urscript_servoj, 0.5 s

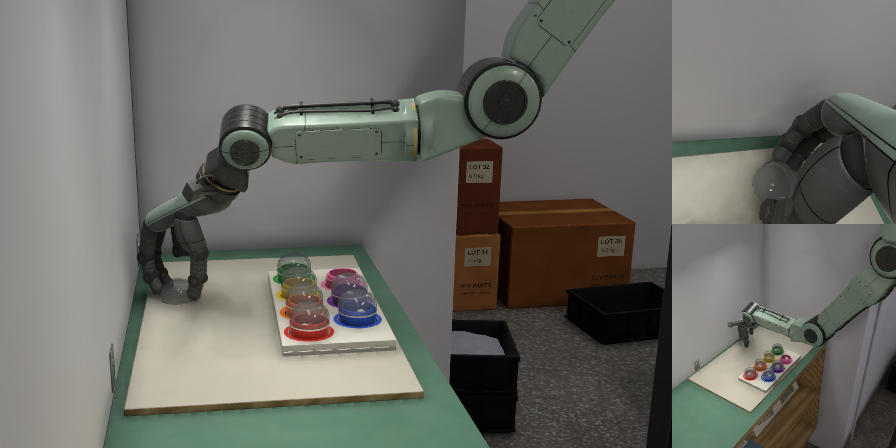R joints 20 27 60 -24 -58 42, 690 -283 33, 0 0 -100, 57 -82 0, 43, tips 20 24 148, 31 86 150, 8 87 149, -13 49 76. Torso joints 796. Base. Camera 906 919 464, -35 -90 -27, -93 36 1
servoj([0.3545, 0.4752, 1.0491, -0.4130, -1.0105, 0.7366])
rq_move(159)
set_thumb([0.020, 0.024, 0.148])
set_index([0.031, 0.086, 0.150])
set_middle([0.008, 0.087, 0.149])
set_ring([-0.013, 0.049, 0.076])
set_torso([0.796])
set_base([0.000, 0.000, 0.0000])

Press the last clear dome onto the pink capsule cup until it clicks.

servoj([0.3479, 0.3645, 1.3834, -0.4066, -1.2363, 0.6963])
rq_move(198)
set_thumb([0.021, 0.038, 0.146])
set_index([0.030, 0.078, 0.149])
set_middle([0.008, 0.080, 0.148])
set_ring([-0.013, 0.050, 0.070])
set_base([0.000, 0.000, -0.0003])
